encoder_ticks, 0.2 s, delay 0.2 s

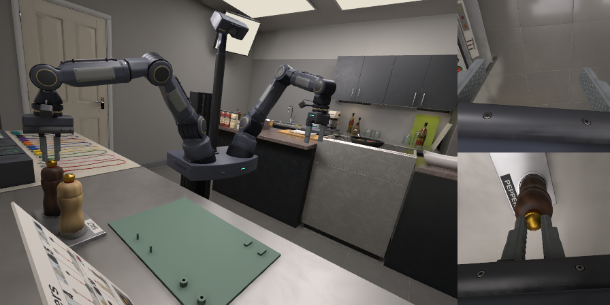R joints 54 31 -44 58 21 77 90, 161 -742 1058, 0 -2 -100, -1 -100 2, 16. L joints -14 24 1 83 -20 79 20, 483 167 1140, 0 0 -100, 0 100 0, 110. Torso joints 573. Base. Camera 968 -784 1291, -71 66 -25, 65 75 11
2662,2399,1550,2712,2289,2921,3072,16,1884,2325,2059,2997,1819,2942,2281,110,573,0,0,2048

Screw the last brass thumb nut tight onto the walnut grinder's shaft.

2660,2398,1549,2712,2287,2923,3073,21,1884,2325,2059,2998,1819,2941,2281,110,573,0,0,2048
